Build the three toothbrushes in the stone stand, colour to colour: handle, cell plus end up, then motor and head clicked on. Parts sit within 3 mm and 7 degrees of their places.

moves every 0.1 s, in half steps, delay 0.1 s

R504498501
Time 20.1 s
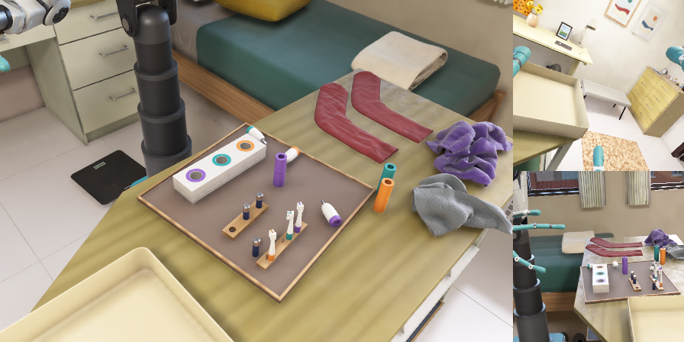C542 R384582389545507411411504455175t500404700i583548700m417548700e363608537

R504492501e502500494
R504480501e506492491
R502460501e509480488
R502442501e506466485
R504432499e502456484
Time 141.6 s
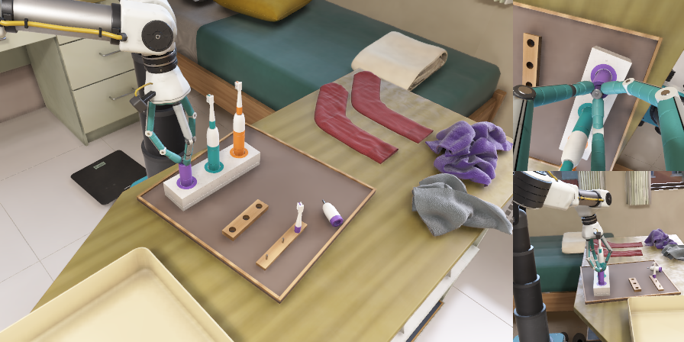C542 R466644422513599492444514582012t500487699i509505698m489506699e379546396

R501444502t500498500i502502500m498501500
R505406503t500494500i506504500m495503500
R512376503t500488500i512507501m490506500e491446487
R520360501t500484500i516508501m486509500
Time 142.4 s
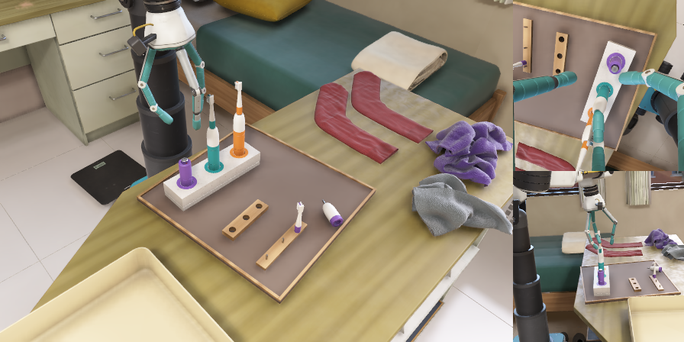C542 R471614421513599492447514584061t500463700i531518699m469518700e380536393

R577412492504546499500
R590430489504550499500
R601448488504552499500
R607470488505552497500e600496498
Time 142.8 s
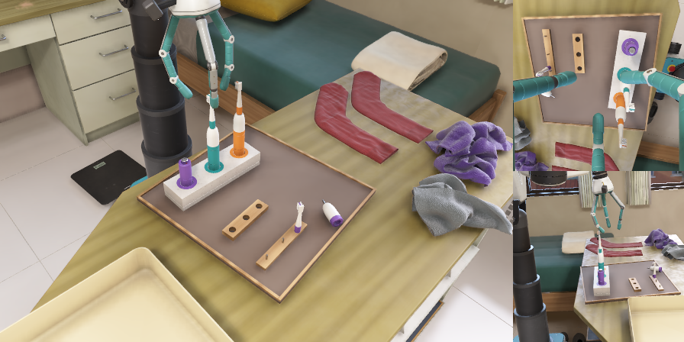C542 R483601419511599491469512594063t500462700i532519699m467519699e392533391

R611488487503552497500
R611506487503552497500
R609518486503552497500
R608532486503552497500
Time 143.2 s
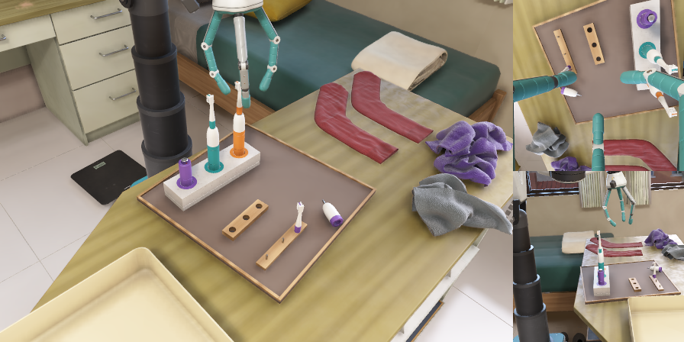C542 R500599417510599491496509599063t500462700i532519699m467519699e409533391

R605542487503552497500
R601552488503552497500
R596558489501552496500
R592566490501550496500
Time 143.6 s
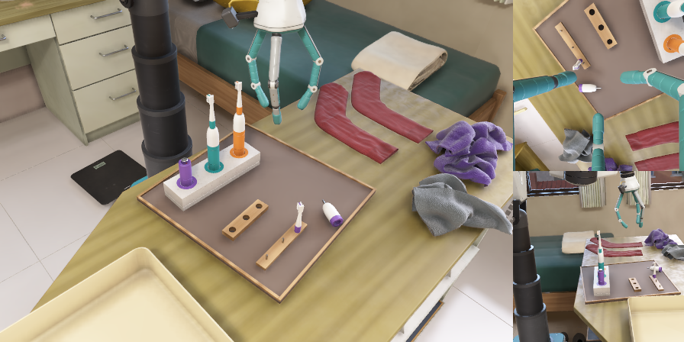C542 R516606414508599491524507597063t500462700i532519699m467519699e424537394

R588570489502550494500
R584576489502552494500
R579580490502552494500
R575584491501552496500
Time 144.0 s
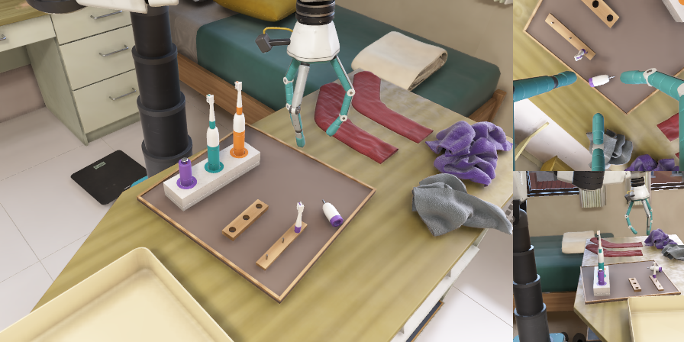C542 R530617412507599490550505587063t500462700i532519699m467519699e436542399

R568588494501552496500
R562592494501552496500
R555598494501552496500
R549600495500552494500
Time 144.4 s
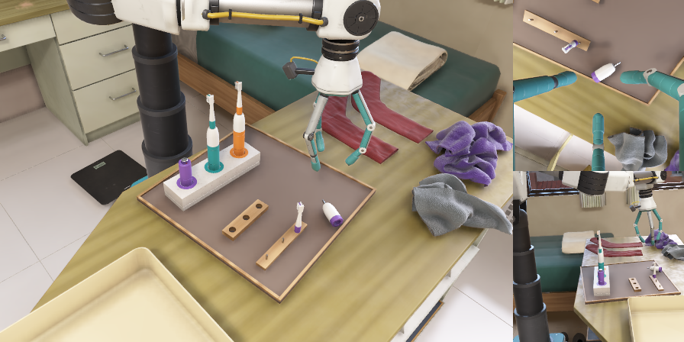C542 R540631410506599489572503570063t500462700i532519699m467519699e447549407

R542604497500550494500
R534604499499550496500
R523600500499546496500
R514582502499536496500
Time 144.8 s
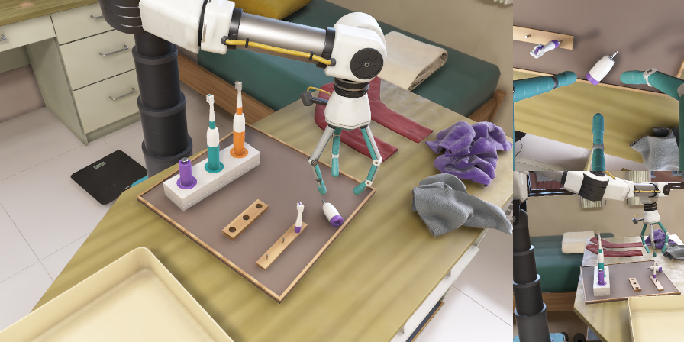C542 R547648409504599489588502548063t500462700i532519699m467519699e455556416

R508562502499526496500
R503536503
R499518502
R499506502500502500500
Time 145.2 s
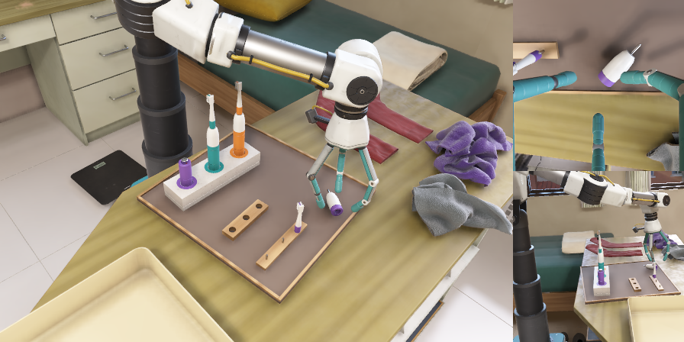C542 R548658409504599488594500535063t500462700i532519699m467519699e459560421

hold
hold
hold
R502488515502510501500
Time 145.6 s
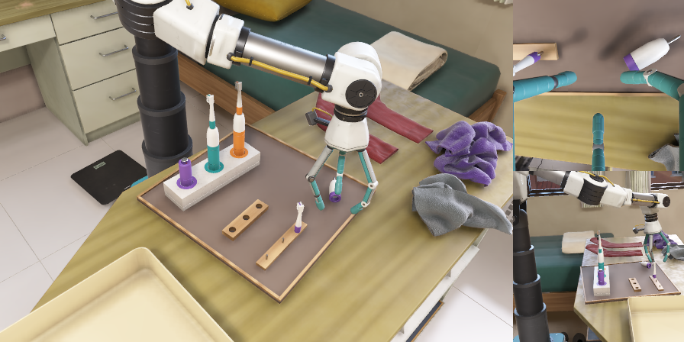C542 R548658409504599488594500534063t500462700i532519699m467519699e459560422

R507480529506522500500
R511476544508534500500
R513480553511540499500
R513486559512542501500
